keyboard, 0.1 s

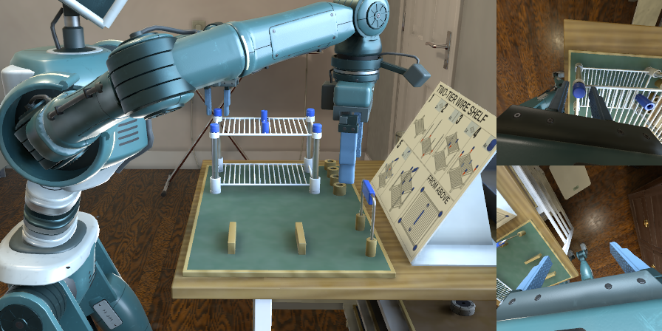R 150 270 809, 0 100 0, -25 0 -97, 110. L -84 383 1586, 0 100 0, 99 0 -17, 38. Base. Camera 573, 0 32 95, 100 0 0

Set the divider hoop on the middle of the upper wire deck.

L> d2 r11 s4
